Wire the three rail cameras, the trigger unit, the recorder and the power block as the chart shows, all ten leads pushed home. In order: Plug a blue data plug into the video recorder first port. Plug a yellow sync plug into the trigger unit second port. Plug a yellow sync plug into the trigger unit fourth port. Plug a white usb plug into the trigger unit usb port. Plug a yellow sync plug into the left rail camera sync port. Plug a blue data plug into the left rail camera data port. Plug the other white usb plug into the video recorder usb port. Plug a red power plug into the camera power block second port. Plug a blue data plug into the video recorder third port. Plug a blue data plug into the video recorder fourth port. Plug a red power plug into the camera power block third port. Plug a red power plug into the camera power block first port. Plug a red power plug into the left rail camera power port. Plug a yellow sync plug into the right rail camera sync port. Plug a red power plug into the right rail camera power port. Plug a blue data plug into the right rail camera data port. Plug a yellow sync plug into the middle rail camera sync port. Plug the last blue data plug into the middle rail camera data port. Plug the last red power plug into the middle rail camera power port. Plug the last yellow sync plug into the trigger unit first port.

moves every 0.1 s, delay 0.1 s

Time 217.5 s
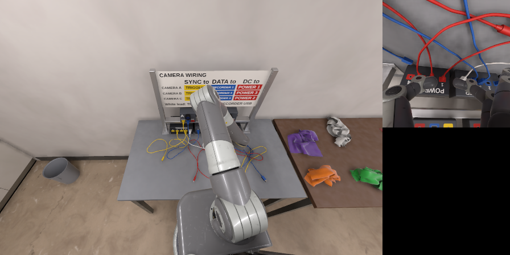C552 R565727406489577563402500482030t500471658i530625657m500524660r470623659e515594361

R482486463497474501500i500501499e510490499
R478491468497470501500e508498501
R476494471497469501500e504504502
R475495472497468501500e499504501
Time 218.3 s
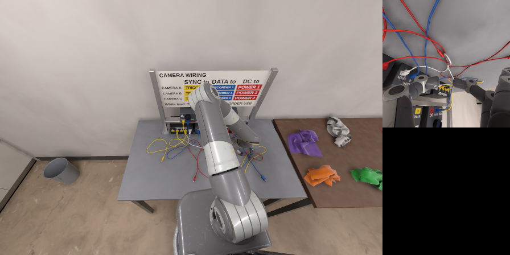C552 R544720378447581524453496412027t500474658i530623658m500524660r470623659e511594360

R474494473497469499500
R474494473497468499500e465506490
R473494472497468498500e462509487
R473494472498469498500e458506483
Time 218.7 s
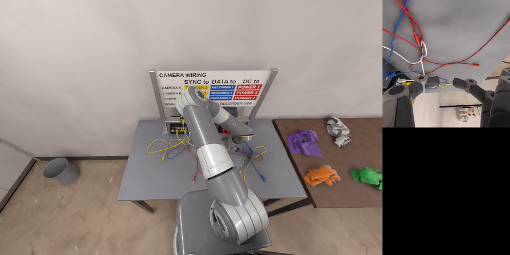C552 R532717365444583494499493400027t500474658i530623658m500524660r470623659e496596355

R473494472499469498500e457506479
R473494472499469498500e455506474
R472494472499469497500e451506467
R472495473499469497500
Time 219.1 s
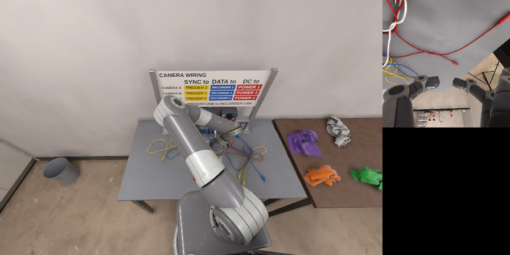C552 R520714352456585469545491411027t500474658i530623658m500524660r470623659e475598343

R473501474499469497500
R476510476499470498500
R481523481500471498500e466528465
R486534486500474499500e472537471
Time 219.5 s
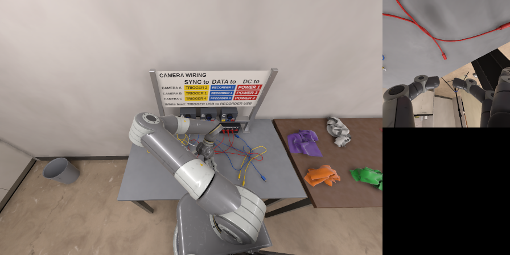C552 R510719341478586453580488441027t500474658i530623658m500524660r470623659e457606326

R491537492500481500500e483534482
R496534497500487500500e492528491
R499526499501492500500e496524495
R500517500501495500500
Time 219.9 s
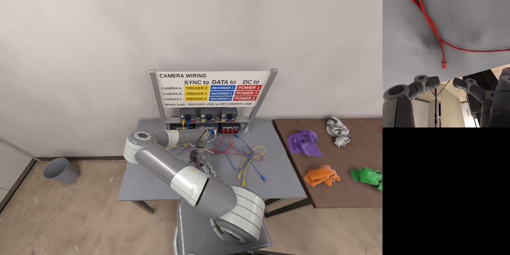C552 R508734338490586449592488461027t500474658i530623658m500524660r470623659e452620321

R500508500
R500502500
hold
hold
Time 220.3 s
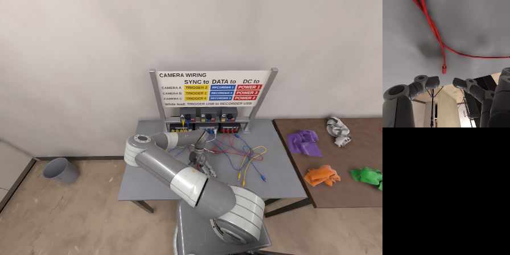C552 R508736339491586450592488463027t500474658i530623658m500524660r470623659e452621320

hold
R500507500500501499500t500504500i500501499m500496500r500502498
R500515499
R500518499500501500500m500496500
R500518500t500504500m500496501
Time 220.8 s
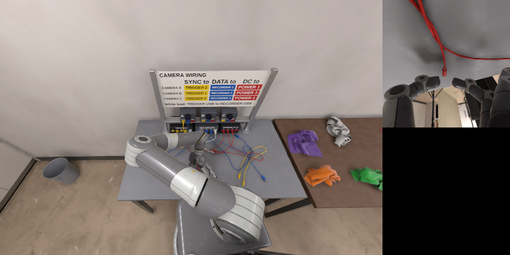C552 R508740338491586449592487462021t500477658i530623659m500521660r470622660e453624321

R500514499m500496501
R499509500t500503500m500495500
R500505500t500504500m500495500
Rt500504500m500495500
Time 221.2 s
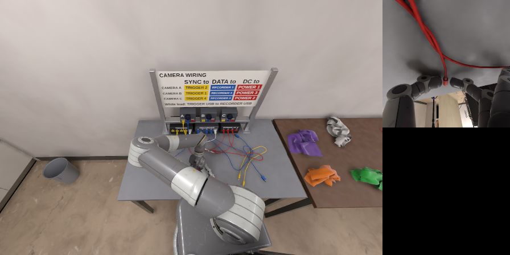C552 R508745338490586450592488462014t500480658i530623659m500516660r470622660e454627322

Rt500504500m500495500
Rt500504500m500495500
Rt500504500m500495500
Rt500499500m500499500
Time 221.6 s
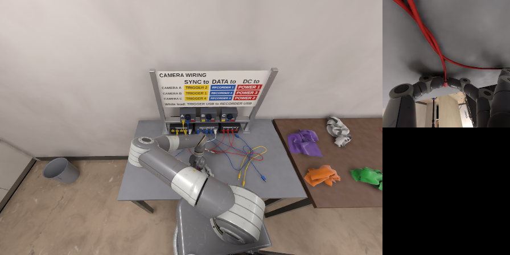C552 R508745338490586450592488462005t500484658i530623659m500512661r470622660e454627322

Rt500506496i500500499m500488493r500501499
Rt500512491i500497503m500478484r500498502
Rt500515490i500493505m500475481r500494505
Rt500515491i500492506m500476484r500491507
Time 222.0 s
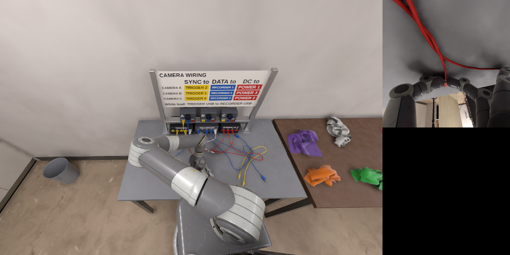C552 R508745338490586450592488462004t500484658i530620661m500511661r470620661e454627322

Rt500517489i500492506m500473481r500491507
Rt500518489i500508493m500472480r500508493
R499501500t500518488r500509493
Rr500507494
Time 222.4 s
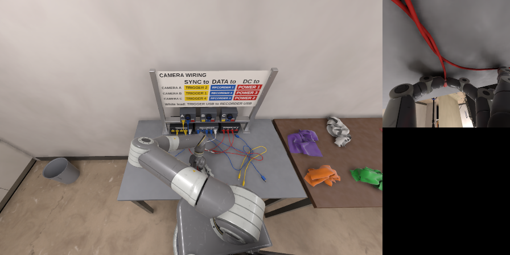C552 R508745338491586450591487462004t500484659i530620661m500511661r470617664e453627322

Rr500506494
Rr500506495
hold
hold
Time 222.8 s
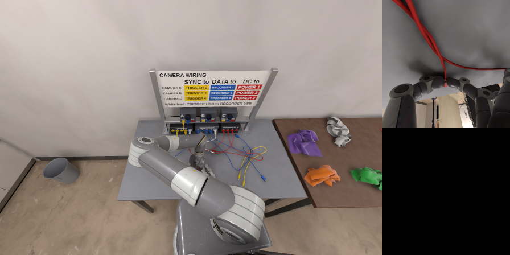C552 R508745338491586450592488462004t500484659i530626656m500511661r470625657e453627322

hold
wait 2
R500491500500504500500
R500479500500508500500
R501466503500515500500
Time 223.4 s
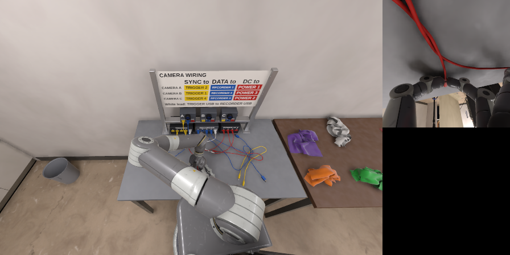C552 R508742338488586450590488458004t500484659i530626656m500511661r470626655e454623323

R501457507500522500500e510462513
R501459513499527500500
R501468518498530499500
R500478524498531499500
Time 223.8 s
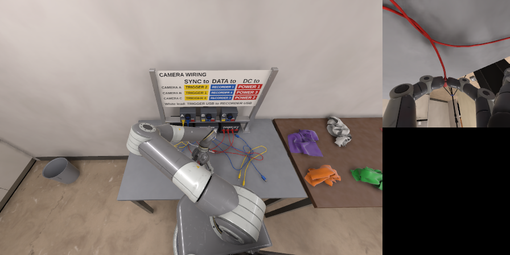C552 R508725343473586458569487429004t500484659i530626656m500511661r470626655e461605331

R500486526498531500500
R500489526498531500500e525479520
R500489526498531500500e523480516
R499489526499531501500e521479512
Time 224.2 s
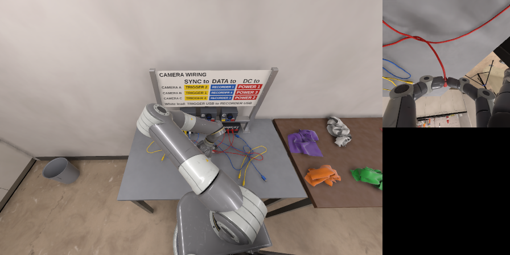C552 R507719354456586472528484405004t500484659i530626656m500511661r470626655e472595339

R499488526499532501500e518478507
R500488525499531500500
R499489525499531500500
R498489525499531501500
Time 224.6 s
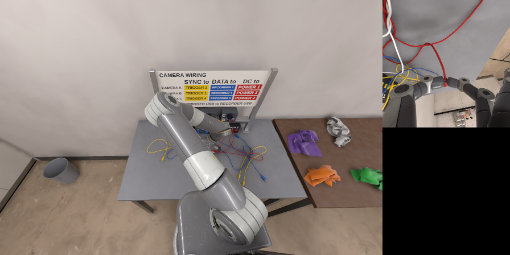C552 R507714366448585495480482404004t500484659i530626656m500511661r470626655e479585341

R499488526499531501500e507480495
R499488526499531501500e503481491
R497489525499531501500e501482489
R497489525499531501500e498481486
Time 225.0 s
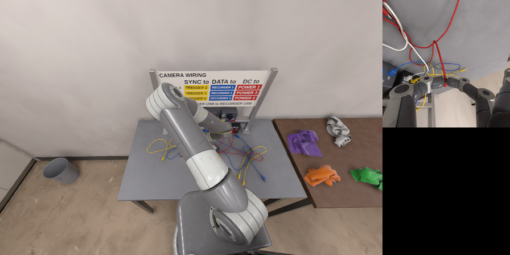C552 R506709379450584518437479425004t500484659i530626656m500511661r470626655e481576337

R498488526500531501500e495482484
R497489525500531501500e493483481
R497489526500531501500e491485480
R496491529501530501500e489490481
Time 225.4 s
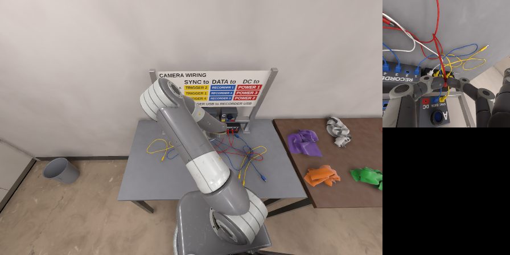C552 R505704391462584539410476464004t500484659i530626656m500511661r470626655e479568330

R495494532501527501500e490496485
R495501534500519501500e492504495
R496506533500511500500
R497508526501505499500
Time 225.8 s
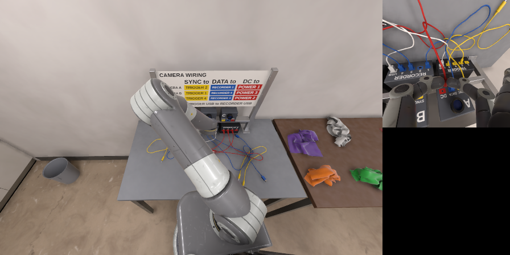C552 R504703405476583550404474498004t500484659i530626656m500511661r470626655e476569328

R498506517501502500500
R499503508
hold
hold
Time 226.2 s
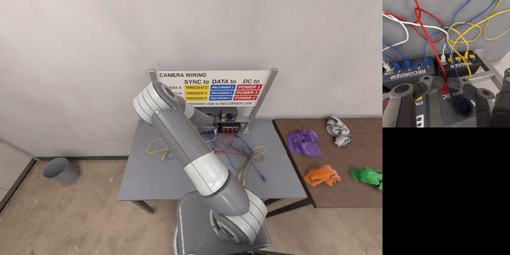C552 R503705412478583551403474501004t500484659i530626656m500511661r470626655e476571330

hold
hold
R500500500
hold
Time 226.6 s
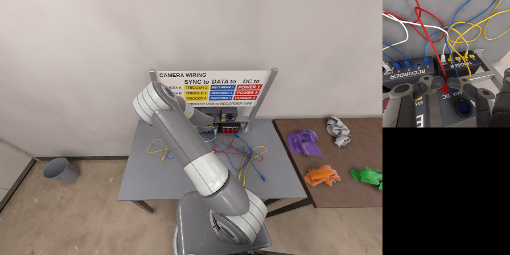C552 R503705412478583551403474501004t500484659i530626656m500511661r470626655e476571330

hold
R500500506
R501500512500499499500
R501500514
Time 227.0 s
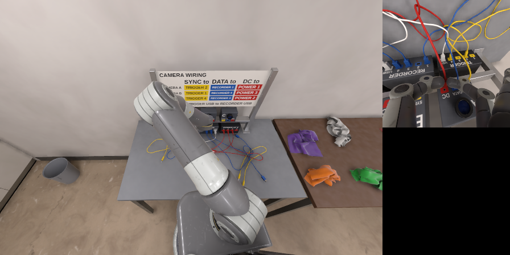C552 R503705414478583551403475500004t500484659i530626656m500511661r470626655e477572331

R501500514
R501500511
R500500509
R500500507500499500500
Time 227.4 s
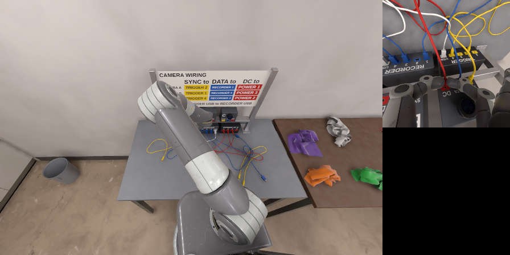C552 R503705420478583551403475500004t500484659i530626656m500511661r470626655e478573333

R500500507500498500500e501504504
Re500503502
hold
hold
hold
